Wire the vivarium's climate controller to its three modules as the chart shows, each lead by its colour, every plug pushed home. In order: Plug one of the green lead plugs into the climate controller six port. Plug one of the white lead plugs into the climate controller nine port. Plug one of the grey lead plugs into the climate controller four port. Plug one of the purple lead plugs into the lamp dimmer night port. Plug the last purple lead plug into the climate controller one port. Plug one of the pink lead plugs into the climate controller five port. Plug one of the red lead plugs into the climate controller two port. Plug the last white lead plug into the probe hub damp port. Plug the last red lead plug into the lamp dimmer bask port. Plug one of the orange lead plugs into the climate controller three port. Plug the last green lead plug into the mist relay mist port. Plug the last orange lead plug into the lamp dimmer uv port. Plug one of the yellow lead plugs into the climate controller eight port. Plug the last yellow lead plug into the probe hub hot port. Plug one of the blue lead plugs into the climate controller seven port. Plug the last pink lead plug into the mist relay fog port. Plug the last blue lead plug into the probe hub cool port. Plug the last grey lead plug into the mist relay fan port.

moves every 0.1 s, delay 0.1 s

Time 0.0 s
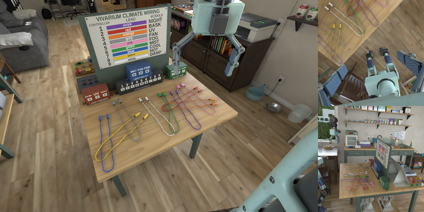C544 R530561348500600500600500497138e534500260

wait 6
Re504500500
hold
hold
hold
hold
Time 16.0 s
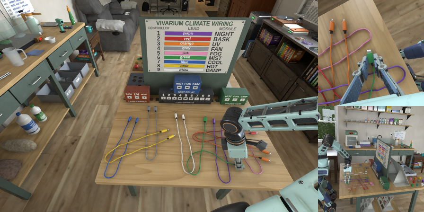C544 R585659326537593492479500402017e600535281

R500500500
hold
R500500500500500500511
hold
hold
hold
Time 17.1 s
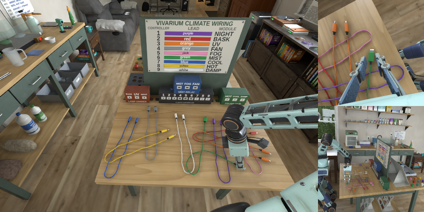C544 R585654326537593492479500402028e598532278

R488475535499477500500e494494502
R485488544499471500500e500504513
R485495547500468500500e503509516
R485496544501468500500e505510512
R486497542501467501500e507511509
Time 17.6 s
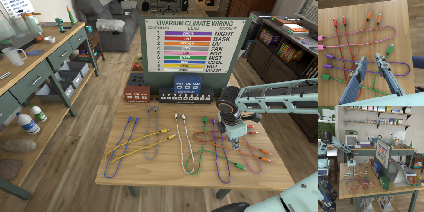C544 R578643344537593508523499403028e596530279

R487497540501468501500e508512507
R487497541501468500500e509514507
R488497541501468500500e509516508
R488497542501470500500e509517510
R488497542501472500500e508518514
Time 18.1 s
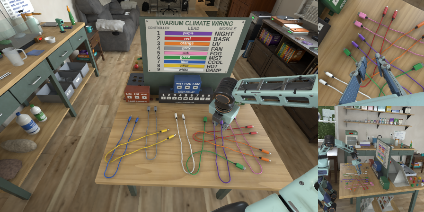C544 R571641367525593527575499433028e600537284

R488498540501476500500e506518516
R489499535501481500500e503516516
R491503527501488500500e501514515
R493506521501492500500
R497509512
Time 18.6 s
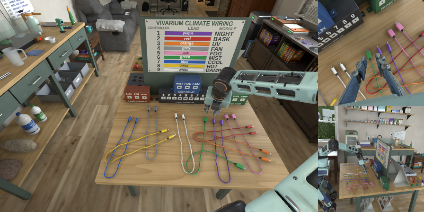C544 R565641387513593535594500467028e602546293

R499510504
R500507500
hold
hold
hold
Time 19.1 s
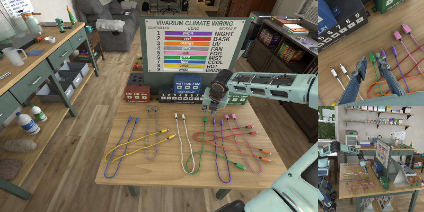C544 R564645390511593536595500470028e602549296

R499508500500499501500
R499518500
R499524500500498500500e504514507
R498525500500498500500
R499522500
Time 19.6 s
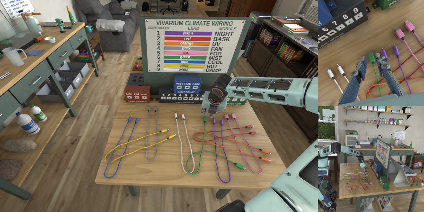C544 R564651390510593536596500472028e603552298

R499518500
R499512500
R500508499
hold
hold
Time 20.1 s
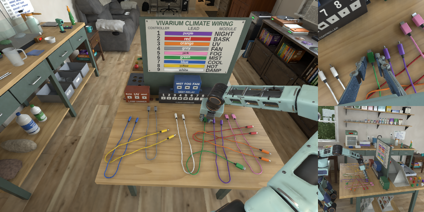C544 R563660390510593536596500473028e604556301

R500502500500500500472
hold
hold
hold
hold
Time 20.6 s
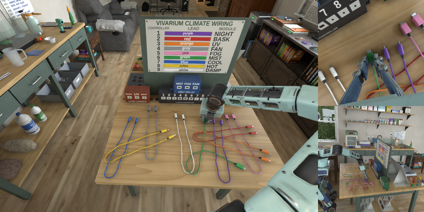C544 R564660390510593536596500473018e603556301

hold
R499499500
R499492500
R499482502499499500500e500494495
R495474509499497500500
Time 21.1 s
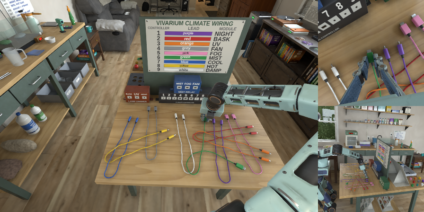C544 R563658390510593536596500473017e603556300

R488472518500494500500
R481476527500491500500
R478481532501488500500e490506520
R478486533501488500500e490510521
R479491530501490500500e488510522
